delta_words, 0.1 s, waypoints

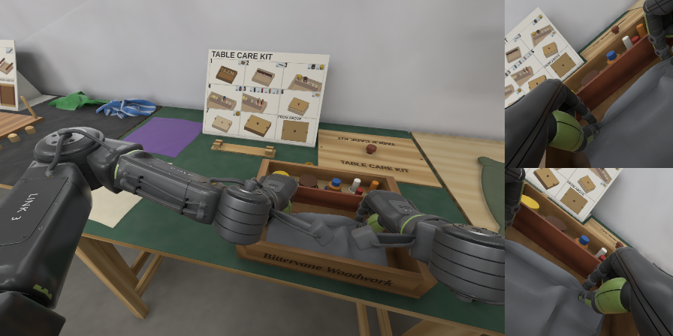R 232 380 286, -3 95 32, 12 -32 94, 0, tips 16 41 125, 17 55 125, 7 45 63, -10 43 56, -22 41 51. L 76 379 321, 18 95 26, -39 31 -87, 0, tips 15 -38 123, 17 -52 124, 6 -45 63, -10 -43 56, -22 -42 51. Base. Camera 417, 0 63 78, 100 0 0

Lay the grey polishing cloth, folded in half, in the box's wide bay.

R right 2 down 5 away 6 tipaway 1t502531485i504474487m500500501r500500500l501499501 L right 2 down 5 away 7 tipaway 1 open 1t503474488i505524487m500500500r500501500l500500500 B500500500
